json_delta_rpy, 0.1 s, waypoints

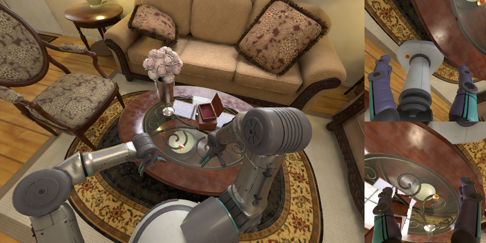R 205 -253 225, 0 0 -100, 0 100 0, 83, tips 0 -50 96, 8 49 97, -8 49 97. L 275 -23 251, 0 0 -100, 0 -100 0, 83, tips 0 50 96, 8 -49 97, -8 -49 97. Camera 46 -33 823, 52 -27 -81, -46 -89 0

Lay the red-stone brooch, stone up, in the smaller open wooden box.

{"right": {"position": {"x": -0.1, "y": 0.0, "z": -10.6}}, "left": {"position": {"x": 0.0, "y": -0.1, "z": -10.2}, "rotation": {"roll": 0.0, "pitch": -0.1, "yaw": 0.0}}}
